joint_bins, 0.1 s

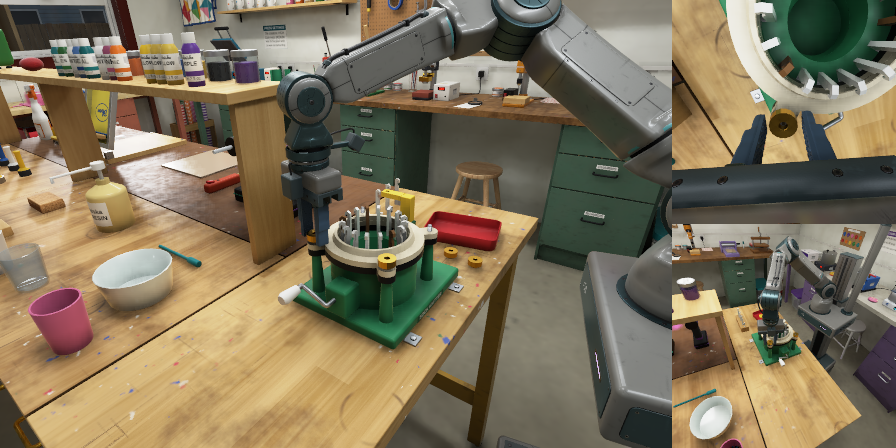R joints 24 50 62 87 -46 71 -17, 612 122 999, 0 0 -100, -87 49 0, 36. Torso joints 532. Camera 316 643 1312, 39 -80 -44, -91 -42 -4

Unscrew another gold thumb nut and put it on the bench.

123 123 118 128 136 124 165 84 128
